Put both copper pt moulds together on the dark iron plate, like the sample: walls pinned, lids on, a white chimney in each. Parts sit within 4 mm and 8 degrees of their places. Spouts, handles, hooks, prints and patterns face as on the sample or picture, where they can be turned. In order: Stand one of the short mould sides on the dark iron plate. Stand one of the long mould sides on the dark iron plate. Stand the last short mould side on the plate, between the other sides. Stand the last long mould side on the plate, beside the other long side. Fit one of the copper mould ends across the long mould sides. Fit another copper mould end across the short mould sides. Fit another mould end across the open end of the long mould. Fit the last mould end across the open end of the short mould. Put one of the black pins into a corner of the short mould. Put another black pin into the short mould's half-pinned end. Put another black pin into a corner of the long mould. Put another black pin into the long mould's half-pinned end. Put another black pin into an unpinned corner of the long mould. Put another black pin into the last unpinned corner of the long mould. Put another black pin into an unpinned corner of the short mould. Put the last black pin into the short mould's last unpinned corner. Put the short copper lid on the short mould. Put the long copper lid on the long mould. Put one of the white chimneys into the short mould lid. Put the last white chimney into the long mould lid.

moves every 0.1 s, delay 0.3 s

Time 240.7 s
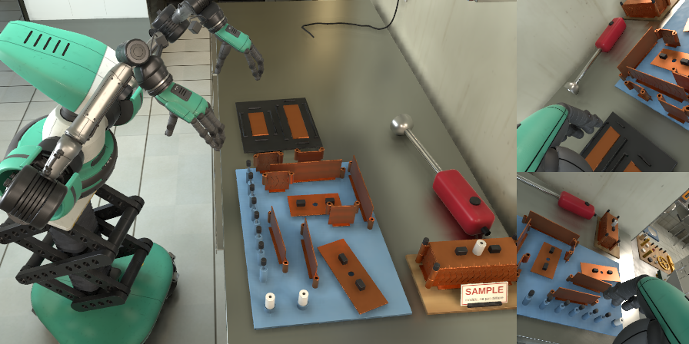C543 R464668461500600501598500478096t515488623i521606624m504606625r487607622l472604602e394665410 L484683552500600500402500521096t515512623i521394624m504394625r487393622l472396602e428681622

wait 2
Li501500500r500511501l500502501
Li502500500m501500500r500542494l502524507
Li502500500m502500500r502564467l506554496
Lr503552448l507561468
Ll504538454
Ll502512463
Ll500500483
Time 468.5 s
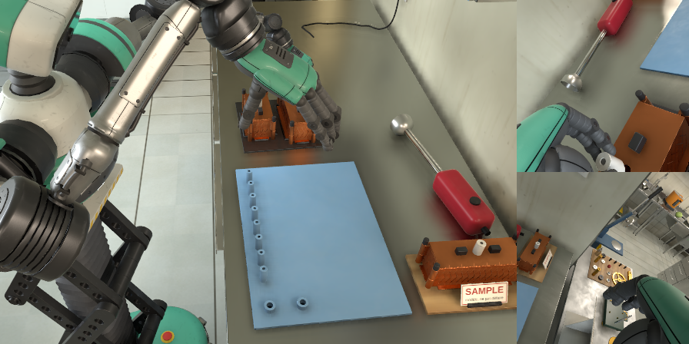C543 R508603385500600500598500482096t515488623i521606624m504606625r487607622l472604602e435604339 L530714578500600498407501537012t515467625i524440625m506440625r490457556l478458551e434645561

hold
hold
hold
L500499499499500501500
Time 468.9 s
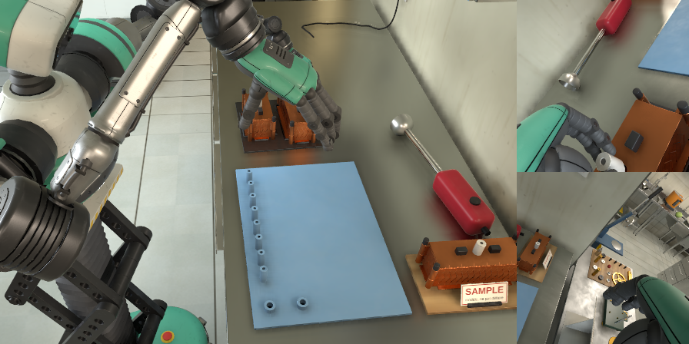C543 R508603385500600500598500482096t515488623i521606624m504606625r487607622l472604602e435604339 L530715578500600497407501537012t515467625i524440625m506440625r490457556l478458551e434646561

hold
L501500500
L500502500
L500503500
L499504500
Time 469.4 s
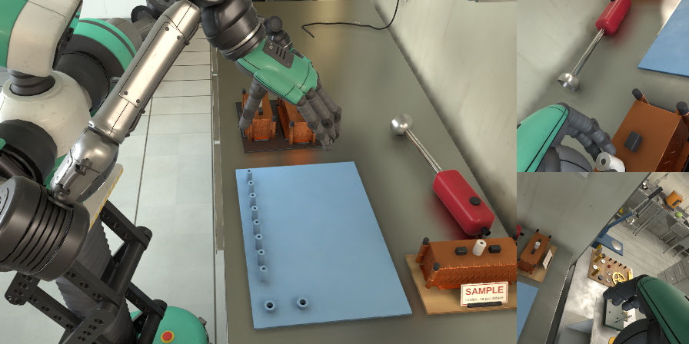C543 R508603385500600500598500482096t515488623i521606624m504606625r487607622l472604602e435604339 L530715578499600496407501537012t515467625i524440625m506440625r490457556l478458551e435646561

hold
L500501500
hold
hold
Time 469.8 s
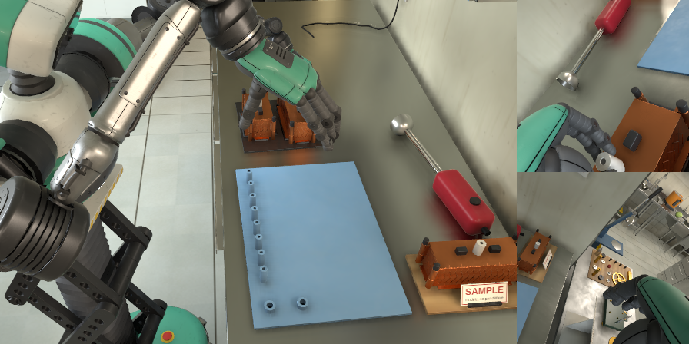C543 R508603385500600500598500482096t515488623i521606624m504606625r487607622l472604602e435604339 L530717578499600496407501537012t515467625i524440625m506440625r490457556l478458551e435647561

L500501500
L500503500
L500504500
L500503499
L500502499
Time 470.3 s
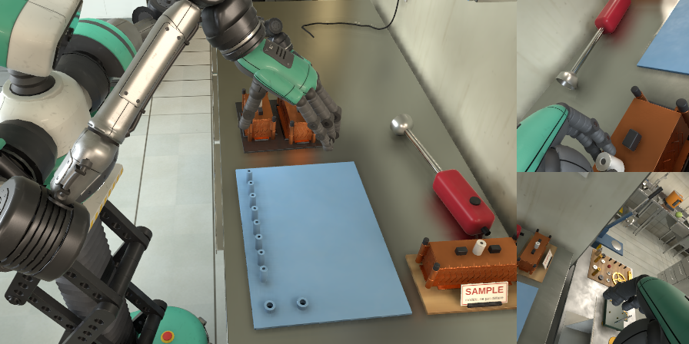C543 R508603385500600500598500482096t515488623i521606624m504606625r487607622l472604602e435604339 L530718578499600496407501537012t515467625i524440625m506440625r490457556l478458551e435647560

hold
hold
hold
Lt500494498i499503499m500503499
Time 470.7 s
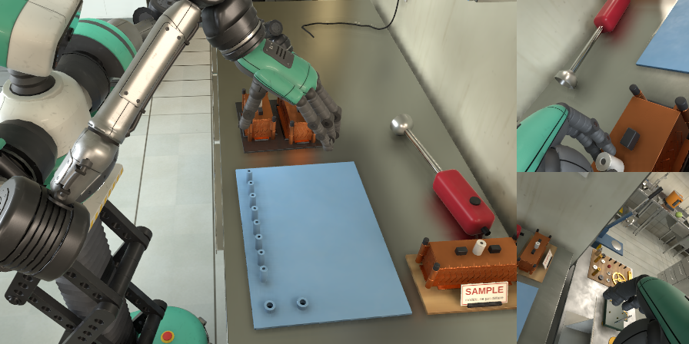C543 R508603385500600500598500482096t515488623i521606624m504606625r487607622l472604602e435604339 L530719578499600496407501537012t515467625i524440625m506440625r490457556l478458551e436648560

L500500500501501500500t500499500i500501500m500501500
Lt500501500i500499500m500499500
L500500500500500500500t500501500i500498500m500498500
Lt500502500i500497500m500498500
L500498500t500503500i500497500m500497500
L500488500t500508500i500491500m500491500r500501504l500501503
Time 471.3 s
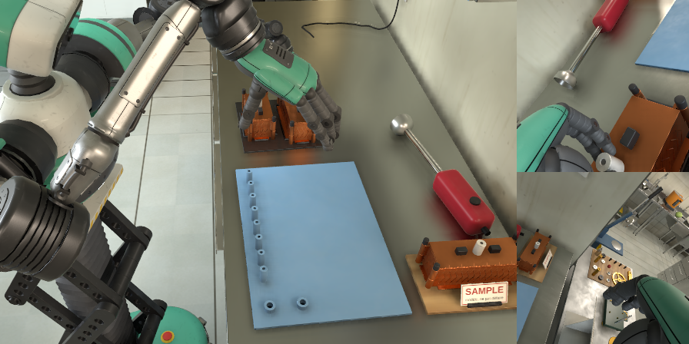C543 R508603385500600500598500482096t515488623i521606624m504606625r487607622l472604602e435604339 L530719578499600497408500538015t515469625i524439626m506438625r490457556l478458551e436648560

L500477500t500512500i500487500m500487500
L499466500t500511500i500488500r500502507l501502506
L499459500l500501503
L500456500m501498500r500500503
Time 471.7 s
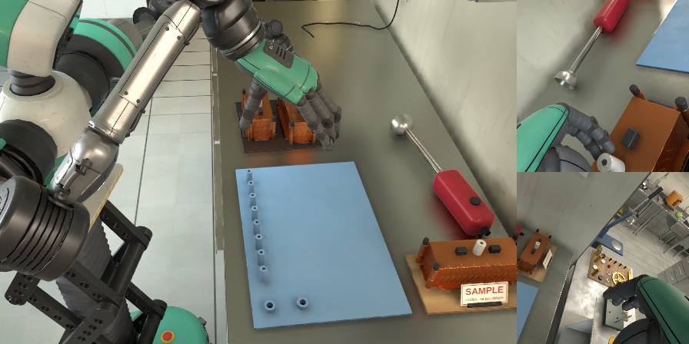C543 R508603385500600500598500482096t515488623i521606624m504606625r487607622l472604602e435604339 L530716578499600497407500538027t515474625i524433626m506432625r490458558l478459552e435646561

L500457500r500500502l500500502
L500463500r500500502
L500470500
L500483500r500500502l500500502
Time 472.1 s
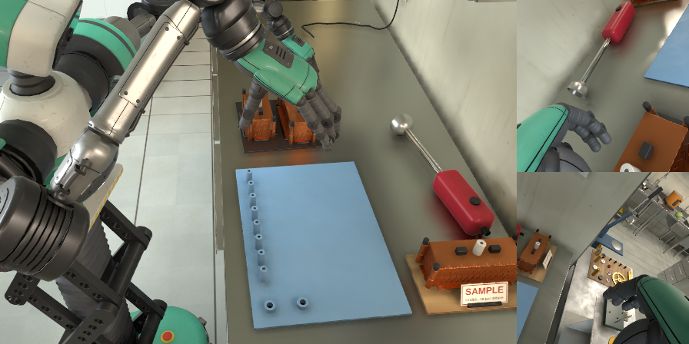C543 R508603385500600500598500482096t515488623i521606624m504606625r487607622l472604602e435604339 L530699578499600497407500538044t514483625i524423626m506424625r490459563l478460556e432642562

hold
hold
Ll501500501
Lr500501500
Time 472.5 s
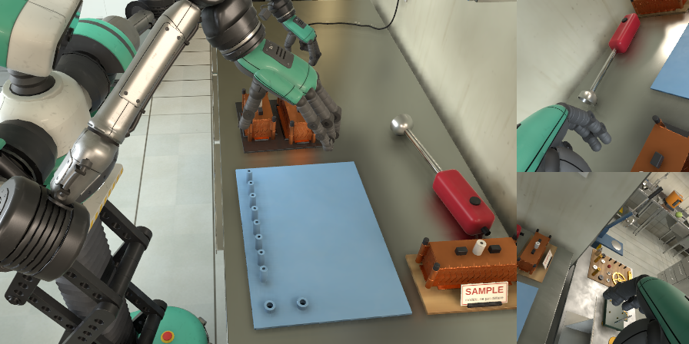C543 R508603385500600500598500482096t515488623i521606624m504606625r487607622l472604602e435604339 L530689578499600497407500538045t514483625i524423626m507424625r490459566l478461559e431641562

hold
hold
hold
hold
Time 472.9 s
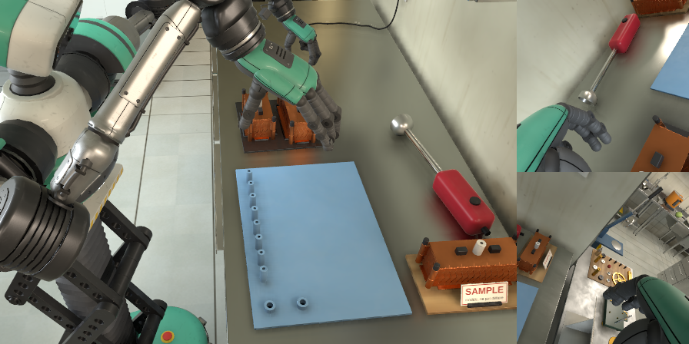C543 R508603385500600500598500482096t515488623i521606624m504606625r487607622l472604602e435604339 L530689578499600497407500538045t515483625i524423626m507424625r490460566l479461560e431641562

hold
hold
hold
hold
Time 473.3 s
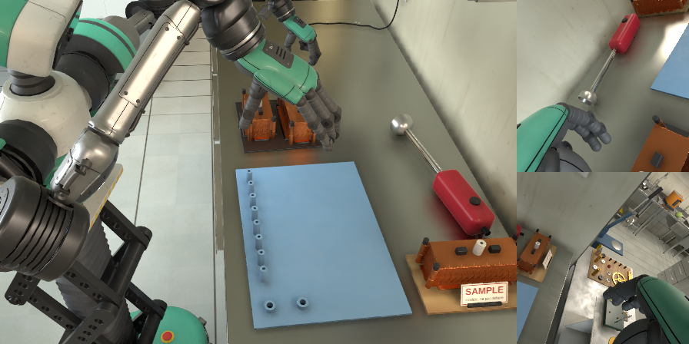C543 R508603385500600500598500482096t515488623i521606624m504606625r487607622l472604602e435604339 L530689578499600497407500538045t515483625i524423626m507424625r490460566l479461560e431641562

done
